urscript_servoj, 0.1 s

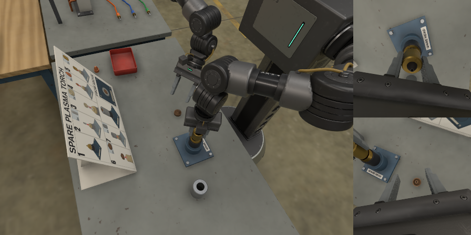R joints 97 13 -101 118 -68 -37 -17, 529 -7 977, 55 30 -77, 48 -88 0, 56. L joints 106 18 -113 92 -71 15 34, 556 159 966, 0 0 -100, -78 63 0, 38. Torso joints 737. Camera 849 409 1629, -33 -43 -84, -86 50 8
servoj([1.6844, 0.2187, -1.7591, 2.0623, -1.1893, -0.6411, -0.2982]) # right
rq_move(124) # right
servoj([1.8539, 0.3164, -1.9776, 1.6080, -1.2439, 0.2601, 0.5975]) # left
rq_move(168) # left
set_torso([0.737])

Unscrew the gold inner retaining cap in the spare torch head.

servoj([1.6821, 0.2183, -1.7598, 2.0596, -1.1875, -0.6424, -0.3011]) # right
servoj([1.8520, 0.3171, -1.9759, 1.6035, -1.2449, 0.2593, 1.0804]) # left
rq_move(255) # left
set_torso([0.738])
